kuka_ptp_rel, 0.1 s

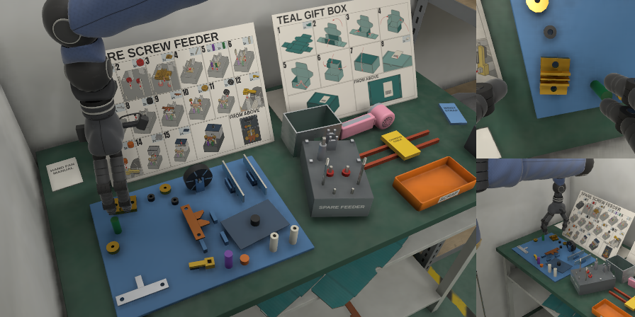R joints 80 13 -108 60 -69 8 -10, 884 -49 73, -11 6 -99, -84 52 12, 104, tips 0 -64 177, 15 61 178, -15 62 178. Torso joints 899. Base. Camera 268 198 734, 52 -51 -69, -69 -72 0

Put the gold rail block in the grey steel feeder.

GRIP(88.6)
SET_thumb({thumb_x 0.0, thumb_y 1.7, thumb_z 0.4})
SET_index({index_x 0.0, index_y -3.4, index_z 0.0})
SET_middle({middle_x 0.0, middle_y -3.5, middle_z 0.0})
